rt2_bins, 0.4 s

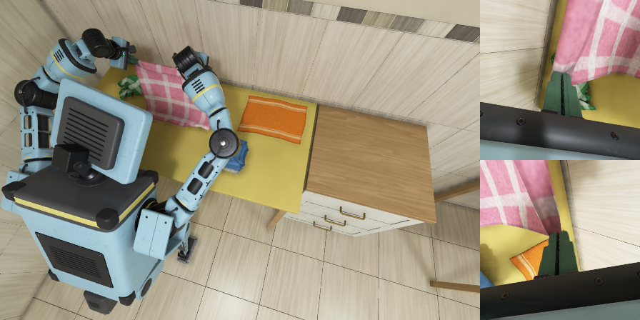R 692 -195 1113, 59 -1 -81, 81 0 59, 2. L 691 151 1110, 58 -1 -82, -82 1 -58, 1. Base. Camera 30 -528 1787, 41 12 -90, 27 -96 -1

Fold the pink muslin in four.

0 154 128 102 128 128 128 255 155 128 101 128 128 128 255 128 128 128
